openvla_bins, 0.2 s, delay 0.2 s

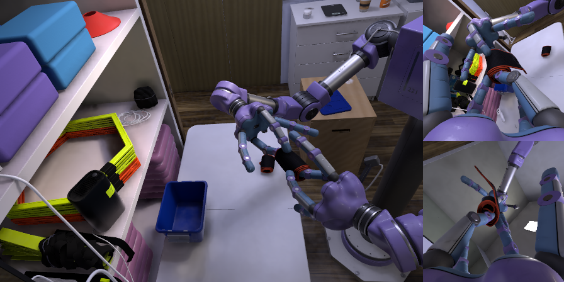R 193 25 761, 55 62 -55, 7 -69 -72, 3, tips 0 -10 180, 129 0 171, 0 13 183, -116 0 177. L 217 87 716, -49 -35 80, 85 -40 35, 3, tips 0 10 181, 116 0 177, 5 -13 182, -116 0 177. Camera 1140, -15 -71 -69

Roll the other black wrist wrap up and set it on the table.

128 128 128 128 128 128 0 128 128 128 128 128 128 128 128 128 128 128 128 128 128 128 128 128 128 0 128 129 128 130 128 127 128 126 128 126 128 127
